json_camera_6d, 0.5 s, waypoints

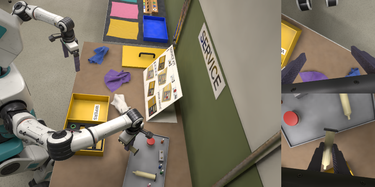R -59 265 1118, -13 63 76, -60 56 -57, 23. L -407 -185 1316, -13 63 77, -61 -66 44, 128. Base. Camera 1131, 13 -63 -77
{"right": {"position": [-0.059, 0.265, 1.118], "rotation": [0.789, 0.531, -0.308, -0.600, 0.564, -0.567], "gripper": 0.023}, "left": {"position": [-0.407, -0.185, 1.316], "rotation": [-0.781, 0.413, -0.469, -0.611, -0.660, 0.436], "gripper": 0.128}, "base": [0.000, 0.000, 0.000]}

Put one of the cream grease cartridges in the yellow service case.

{"right": {"position": [-0.157, 0.224, 1.134], "rotation": [0.317, 0.760, -0.567, -0.939, 0.169, -0.299], "gripper": 0.017}, "left": {"position": [-0.407, -0.185, 1.317], "rotation": [-0.781, 0.413, -0.469, -0.612, -0.660, 0.436], "gripper": 0.128}, "base": [0.000, 0.000, 0.000]}
